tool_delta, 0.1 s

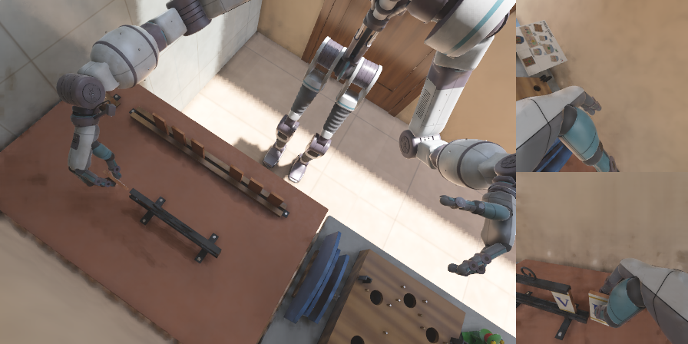R -306 838 275, 43 86 -29, -55 0 -83, 3, tips 22 44 153, 29 68 154, 5 66 155. L 510 544 90, -99 7 -11, -12 -16 98, 119, tips 21 13 152, 30 -130 154, 6 -130 154. Base. Camera 977, 14 92 35, 99 -15 0

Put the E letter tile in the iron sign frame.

R501500504498502495497t502521493i500487495m501491495 L500500500 B500500500
